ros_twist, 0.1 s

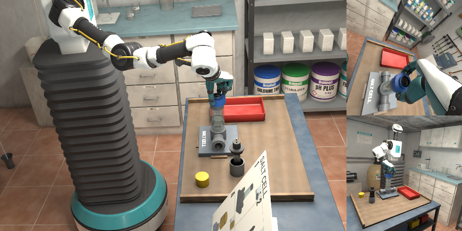R 551 -472 214, 0 0 -100, 55 83 0, 51, tips 14 13 124, 24 78 126, 7 79 126, -10 43 56, -22 42 51. Base. Camera 439 -1656 949, -3 83 -56, 99 -2 -10

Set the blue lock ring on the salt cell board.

twist: {linear: {x: 0.003, y: -0.001, z: 0.092}, angular: {x: 0.00, y: 0.00, z: 0.00}}
gripper: {position: 0.036}
thumb: {thumb_x: 0.000, thumb_y: 0.000, thumb_z: 0.000}
index: {index_x: 0.000, index_y: 0.000, index_z: 0.000}
middle: {middle_x: 0.000, middle_y: 0.000, middle_z: 0.000}
ring: {ring_x: 0.000, ring_y: 0.000, ring_z: 0.000}
little: {little_x: 0.000, little_y: 0.000, little_z: 0.000}
cmd_vel: {linear: {x: 0.000, y: 0.000}, angular: {z: 0.00}}
